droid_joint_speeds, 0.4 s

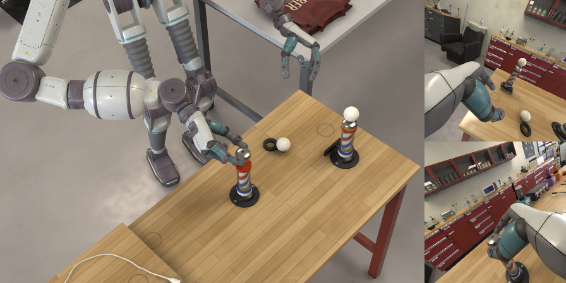R joints 51 48 -58 115 -17 -52 140, 735 -118 203, 60 62 -50, 76 -64 12, 24, tips 22 27 153, 22 87 155, 9 55 80. L joints 90 68 -122 135 157 72 -5, 534 231 153, 57 -52 -64, -67 -74 0, 39, tips 22 -17 154, 21 -98 155, 9 -54 93. Torso joints 486. Base. Camera 1676 -664 1565, -57 28 -77, 51 86 -6

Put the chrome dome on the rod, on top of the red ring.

[-0.05, -0.02, 0.01, -0.04, -0.06, 0.03, 0.02, 0.92, -0.002, 0.005, 0.000, -0.002, -0.003, 0.000, 0.000, 0.000, 0.003, 0.00, 0.00, 0.00, 0.00, 0.00, 0.00, 0.00, 0.68, 0.000, 0.000, 0.000, 0.000, 0.000, 0.000, 0.000, 0.000, 0.000, 0.000, 0.000, 0.000, 0.000]
